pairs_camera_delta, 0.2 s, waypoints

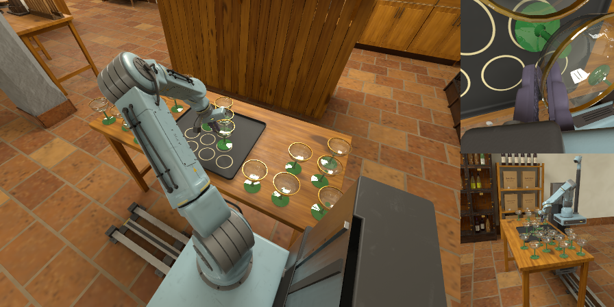R -66 -109 871, 38 64 66, 91 -15 -39, 8. Base. Camera 705, 0 -64 -76

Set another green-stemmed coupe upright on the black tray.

position x=+0 y=+7 z=+9 rotation rx=+0.1 ry=-0.4 rz=-0.2 grip=-8 | base forward=+0 left=+0 turn_left=+0.0
